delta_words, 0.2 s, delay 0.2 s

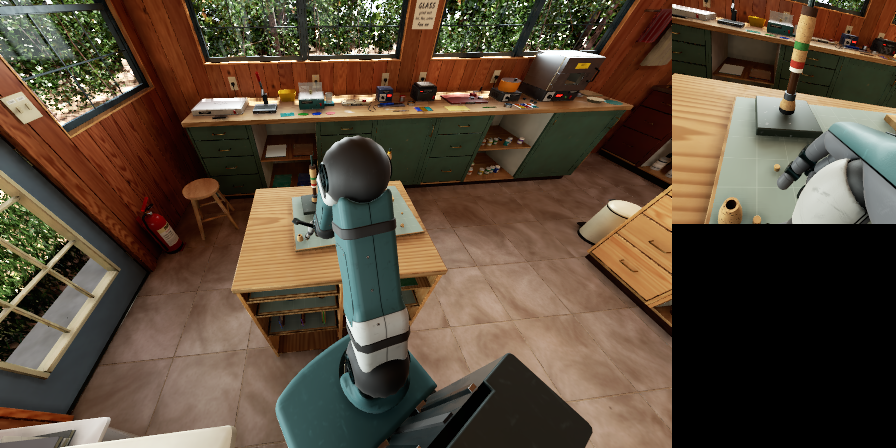R -104 651 602, -46 88 13, 28 0 96, 24, tips 15 20 125, 15 74 125, 6 44 74. Base. Camera 723, 0 71 70, 100 0 0

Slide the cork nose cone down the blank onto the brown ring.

R left 21 down 11 away 5 ccw 2 open 1t500500500i500499500m500500499 B500500500
